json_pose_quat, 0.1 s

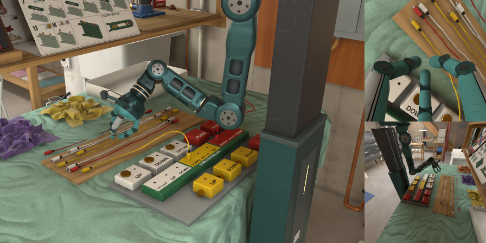R 398 201 943, 45 16 -88, 25 -97 -6, 16, tips 0 -16 152, 14 8 153, -14 8 153. Base. Camera -490 1075 1549, 53 -74 -42, -81 -59 2
{"arm": {"position": [0.398, 0.201, 0.943], "rotation": [0.058, -0.962, -0.113, -0.240], "gripper": 0.016, "thumb": [0.000, -0.016, 0.152], "index": [0.014, 0.008, 0.153], "middle": [-0.014, 0.008, 0.153]}, "base": [0.000, 0.000, 0.000]}

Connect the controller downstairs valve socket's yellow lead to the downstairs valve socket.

{"arm": {"position": [0.429, 0.203, 0.920], "rotation": [0.156, -0.966, -0.076, -0.190], "thumb": [0.000, -0.015, 0.152], "index": [0.015, 0.008, 0.153]}}
